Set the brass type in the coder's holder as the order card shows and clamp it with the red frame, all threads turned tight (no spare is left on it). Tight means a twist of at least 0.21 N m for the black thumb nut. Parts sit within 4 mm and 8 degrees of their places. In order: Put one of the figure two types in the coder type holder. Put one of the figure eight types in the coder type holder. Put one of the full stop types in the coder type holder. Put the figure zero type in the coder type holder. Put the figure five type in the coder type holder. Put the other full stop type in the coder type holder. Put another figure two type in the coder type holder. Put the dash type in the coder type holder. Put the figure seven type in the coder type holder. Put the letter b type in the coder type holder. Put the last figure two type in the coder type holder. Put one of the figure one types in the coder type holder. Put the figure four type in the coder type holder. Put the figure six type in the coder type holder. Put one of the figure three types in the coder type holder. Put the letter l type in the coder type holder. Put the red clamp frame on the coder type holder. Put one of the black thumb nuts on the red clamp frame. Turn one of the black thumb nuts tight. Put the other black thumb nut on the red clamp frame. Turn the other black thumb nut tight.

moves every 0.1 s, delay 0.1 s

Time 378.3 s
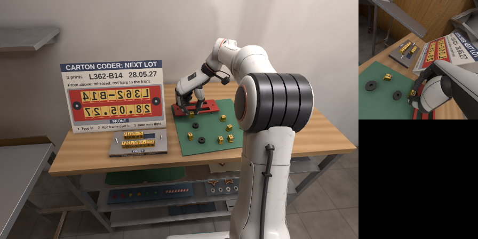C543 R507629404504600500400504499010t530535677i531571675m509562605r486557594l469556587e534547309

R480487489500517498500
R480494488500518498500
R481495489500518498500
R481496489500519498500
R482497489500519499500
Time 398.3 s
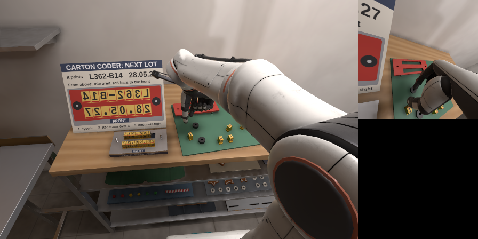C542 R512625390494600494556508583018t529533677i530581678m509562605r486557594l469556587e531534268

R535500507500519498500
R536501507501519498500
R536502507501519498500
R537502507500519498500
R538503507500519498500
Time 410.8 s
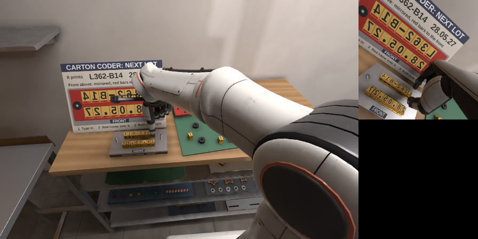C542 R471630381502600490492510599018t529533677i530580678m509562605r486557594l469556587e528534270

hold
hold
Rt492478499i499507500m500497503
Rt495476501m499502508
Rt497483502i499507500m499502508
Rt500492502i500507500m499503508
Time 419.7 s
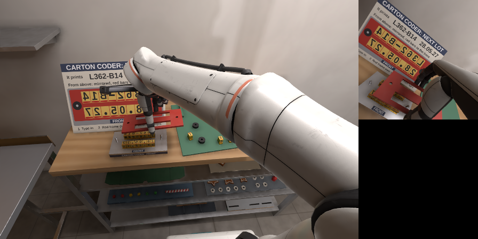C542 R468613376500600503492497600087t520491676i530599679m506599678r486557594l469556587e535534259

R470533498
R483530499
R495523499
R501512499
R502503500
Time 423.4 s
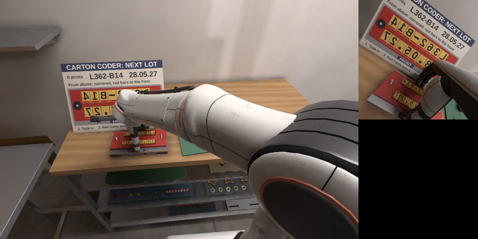C542 R454637376495600502494497600088t521494677i529603678m505602679r486557594l469556587e527534269

Rt500504500i501495500m502496498
Ri501492500m502494497
Rt500501500i501500500m501501498
Rt500499501i499511500m500510500
Rt501504503i497510500m498512502
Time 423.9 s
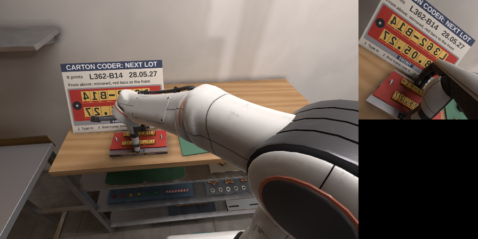C542 R455637376495600502494498600092t521491676i530603679m507603678r486557594l469556587e527534269

R501500500t502504502i498511500m498513502
Rt501501501i500509500m499511501
Rt501499500i501506500m500505500
Rt500492498m501500500
Rt500494498
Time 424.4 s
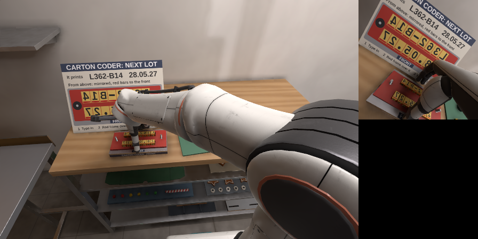C542 R455638376495600502495498600106t523490677i529617679m505618679r486557594l469556587e527534270

Rt498495498
Rm500500499
hold
hold
R501491499
R501482499i501500499
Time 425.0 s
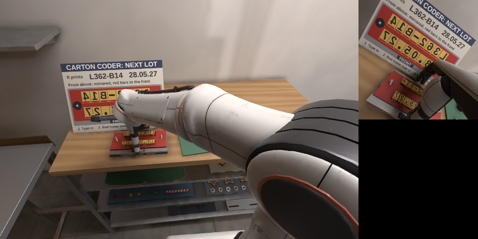C542 R455638376495600502495498600111t521485675i529617679m506616679r486557594l469556587e527534270

R500476500
R500477500
R501485500
R501494500
hold
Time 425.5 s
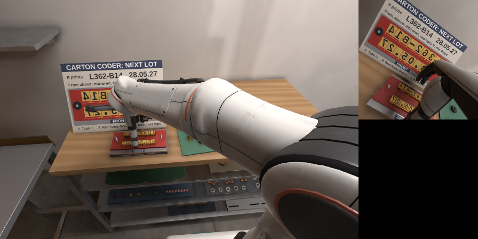C542 R454628376494600502494498600111t521484675i530616678m506617678r486557594l469556587e529534267

hold
R501499499
hold
Ri500502501m500499499
Ri498510502m500484494
Ri495518501m501462473
Rt501500500i493526498m502453447l501500499
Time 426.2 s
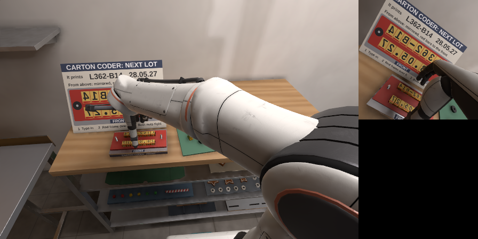C542 R454628376495600502495498600109t521484675i529624679m506606674r486557594l469556587e529534267

Ri494517498m503465444l501500498
Ri496512497m502485462l501500498
hold
Rm500499492
Ri500501500m500500494
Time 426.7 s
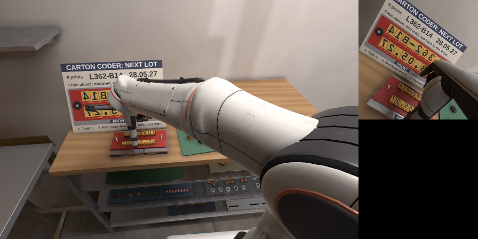C542 R454628376495600502495498600099t522485675i521648676m509562610r486557594l470556585e529534267

hold
hold
hold
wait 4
R511497503t500511502i500495502
R523493506t500516502i500490502
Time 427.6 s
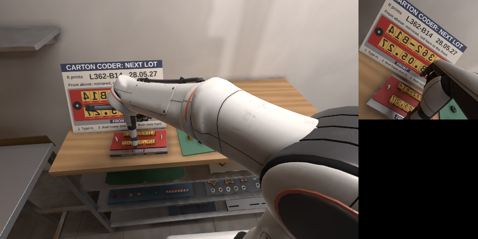C542 R455628376495600502494498600098t522485675i521647677m509562605r486557594l470556585e529534267

R537490510500500499500t499517501i500488501
R545490513t499512500i500489500
R551491515499500499500t500511500i500491500
R552493514499500498500t500513500i500489500
R552497515499500498500t500513500i500490500
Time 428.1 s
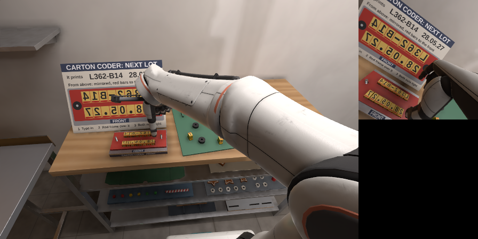C542 R477623382496600501494499600066t521508677i521629679m509562605r486557594l470556585e534534260

R552502515499500498500t500510498i500491499
R551509514t500508494i500490499
R549516513500500498500t500509488i500488492
R546522513500500497500t500508485i500488485
R544525512t500503491i502488480
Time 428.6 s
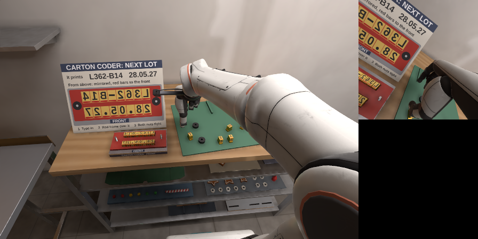C542 R502627389497600499493501600041t522525670i522612676m509562605r486557594l470556585e533534261

R534521509500500498500t502505490i502491487
R522515505t502506493i501497494
R511508502i500498499
hold
hold
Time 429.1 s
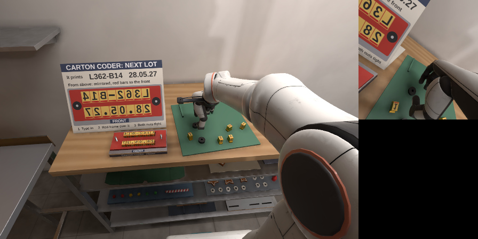C543 R518637394500600498493502600025t524534655i523599656m509562605r486557594l470556585e532534266

Rt499498502i500498499l500500499
Rt500502501i501494498m500500497r500501497l500500497
Rt500501500i500500501m500500501r499500500l500500499
R500500500i500502501m500500501r500500501
R499500500l500500501
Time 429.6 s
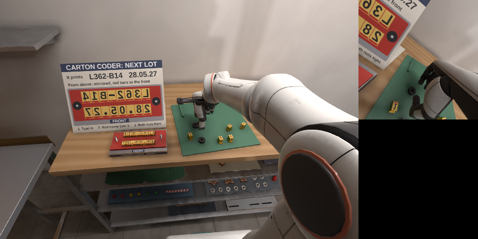C542 R518637394500600499493501600022t523535655i524595655m509562604r486557592l470556583e532534266

hold
R500499499
hold
hold
R499502499500503500500
R498506500500506500500
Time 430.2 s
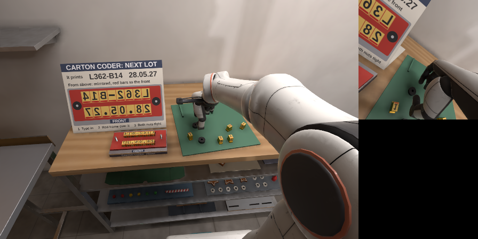C542 R518637394500600499494501600023t523535655i524598657m509562605r486557594l469556584e532534266

R497512500500506500500
R498517500500505500500
R500519500
R500517499
R500509499
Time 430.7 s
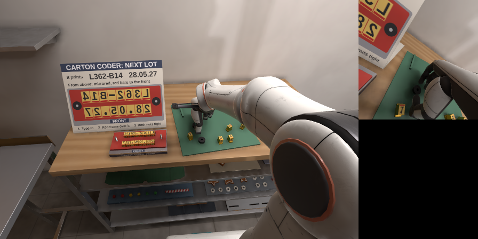C542 R517646394500600498502502600023t523535655i524598657m509562605r486557594l469556584e532534271

hold
R501499499
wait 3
Rt501506500i500495500
hold
Ri500495500
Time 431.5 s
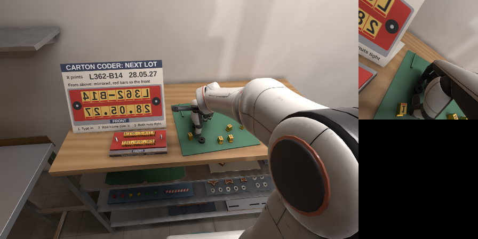C542 R517647394500600498502502600017t524540655i524595657m509562605r486557594l469556584e532534271

Ri500495500
Ri501495500
Rt500501500
Rt500503500
Rt500502499i500496498r500500499
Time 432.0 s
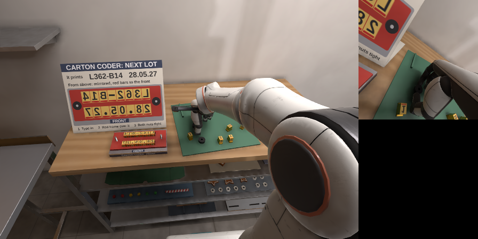C542 R517647394500600498502502600013t524542655i525590657m509561605r486557594l469556584e532534271

Rt501508496i501490495m500500496r500500496l501500497
Rt501512495i502486494l501501496
Rt501509496i502490495m500500495r500500496
Rt501509497i501491497m500500495r500500496l501501496
Rt501507498i501493498r500500496
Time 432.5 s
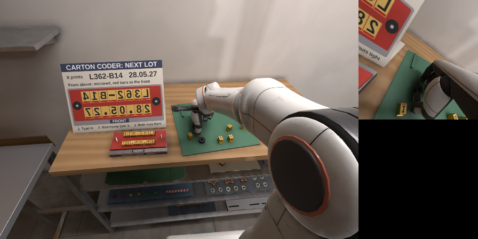C542 R517647394500600498502502600010t524543653i525587655m509562600r486557589l470557580e532534271

Rt501506498i501494498m500500496r500501496l500501497
Rt501504499i501495498m500500496r499501496l500501497
R500495500t501502500i501497499m500500496r499501496l500501497
R500486500t501501500i500498499m500501497r499501497l500501497
R498475498m500501499r500502499l501500500
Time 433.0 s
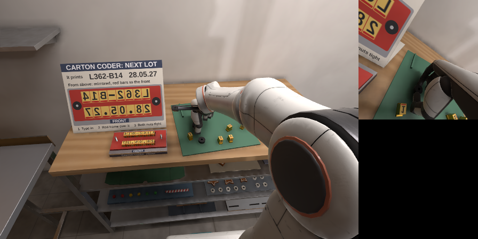C543 R517645394500600498502502600011t524542655i525588656m509562593r486558583l469558575e532534270

R494464496t500501500i500499500m500501502r500501502l501499502
R486463491500499500500m500500505r500500504l501498504
R475470484499498500500t500501500i500499500m500499505r500499505l500498504
R466480479499498500500t500501499m500499505r500499504l500499504
R461488477499497501500m500500504r500500503
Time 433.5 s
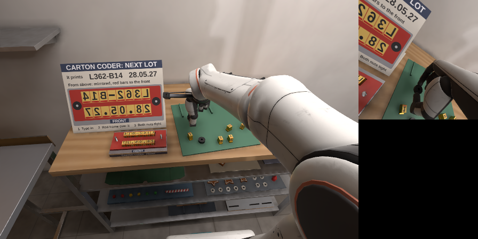C542 R506628388500600499500501600013t524541655i525588657m509562598r486558588l469556579e533534259

R459495476499497501500m500500503r500500503l501500502
R459500476499497500500m500500502
R460504476499497501500r500500501
R462507477499497501500m500501500r500500499l500500499
R470511482t501503500i501497499m500501498r500500498
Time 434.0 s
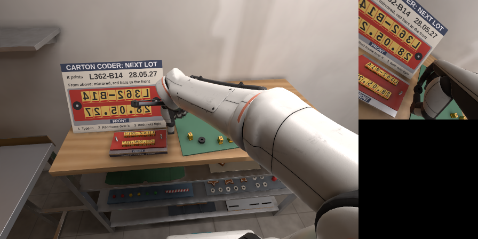C542 R486628376500600499496501600013t524541654i525588657m509561601r486558590l470556581e536534256

R482515489500498501500l500500498
R493514495m500500498r499500498
Rt500502499i500498499
R501501499499500501500m500499500r500501500l501500500
Rt500501499m500500501r500500501l501500501
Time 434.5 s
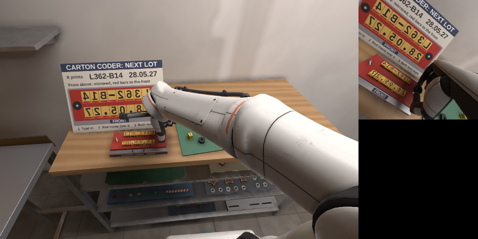C542 R479633372500600498493502600012t524542655i525588657m509562599r486558588l469556579e536534257

R501499500m500500502r500500502
Rm500500502r500500502l500500502
R501501500501500500500i500499500m500500502r500500502
R500503500502500500500m500500502
R500503500502500499500
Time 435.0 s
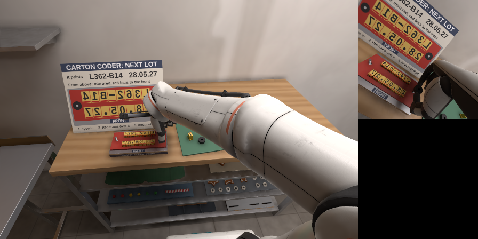C542 R479634372500600499493501600013t524541654i525588657m509562601r486558590l469556582e536534257

R501503500
R501503500t500501500r500500501l501499501
R501502500m500500501
R501503500
R501504500
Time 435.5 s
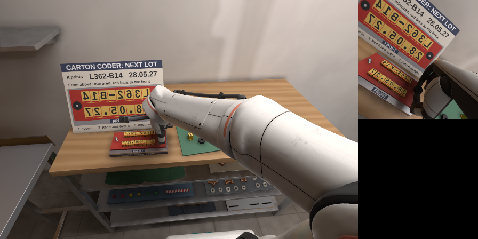C542 R479635373501600500493500600013t524541655i525588657m509561602r486558591l470555583e536534258

R501505499
R500506499
R500506500m500500501r500500501
R501506500
R501504500
